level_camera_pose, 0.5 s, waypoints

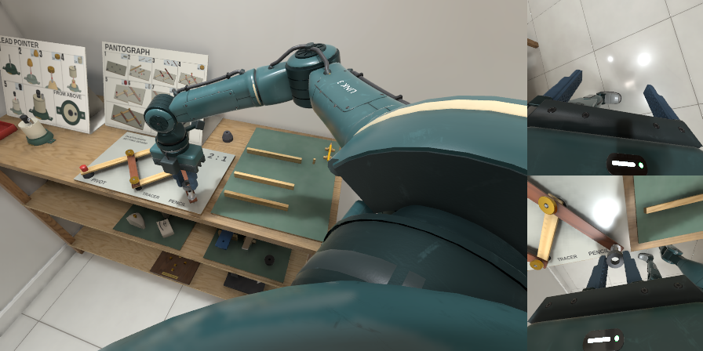R -199 488 438, 1 100 0, 96 -1 -27, 28. L -297 878 -157, -8 82 -56, -65 38 66, 110. Base. Head -48 46. Camera 1425, 0 72 69, 100 0 0
R450622359501600500596499473028 L426719211492582444435538566110 B500500500 E500500

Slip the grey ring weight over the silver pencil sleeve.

R450624359501600500596499473000
